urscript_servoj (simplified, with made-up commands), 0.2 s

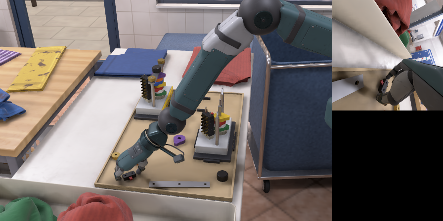R joints 32 59 91 -13 -39, 615 -356 22, -2 -44 -90, 100 -3 0, 30, tips 15 16 124, 15 77 125, 6 44 74. Torso joints 695. Base. Camera 932 547 805, -38 -77 -52, -88 48 -5
servoj([0.5560, 1.0258, 1.5800, -0.2311, -0.6785])
rq_move(176)
set_thumb([0.015, 0.016, 0.124])
set_index([0.015, 0.077, 0.125])
set_middle([0.006, 0.044, 0.074])
set_torso([0.695])
set_base([0.000, 0.000, 0.0000])

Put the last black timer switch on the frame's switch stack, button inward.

servoj([0.5555, 1.0289, 1.5786, -0.2337, -0.6776])
rq_move(194)
set_thumb([0.015, 0.021, 0.124])
set_index([0.015, 0.073, 0.125])
set_base([0.000, 0.000, -0.0003])
